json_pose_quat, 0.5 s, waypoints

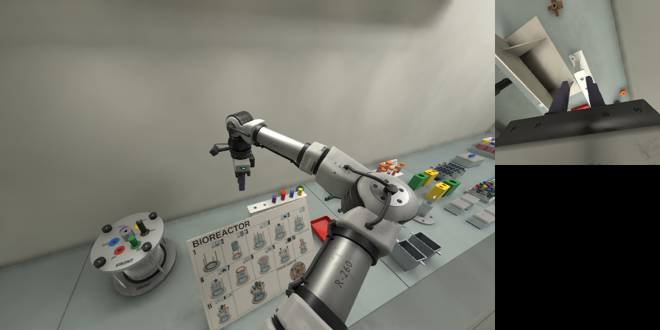R 694 -166 308, 0 1 -100, 98 -19 0, 32. Base. Camera 253 -30 700, 78 -28 -56, -34 -94 0
{"arm": {"position": [0.694, -0.166, 0.308], "rotation": [0.003, -0.770, -0.638, -0.001], "gripper": 0.032}, "base": [0.000, 0.000, 0.000]}

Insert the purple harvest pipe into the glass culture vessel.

{"arm": {"position": [0.692, -0.296, 0.298], "rotation": [0.003, -0.821, -0.571, 0.002]}}
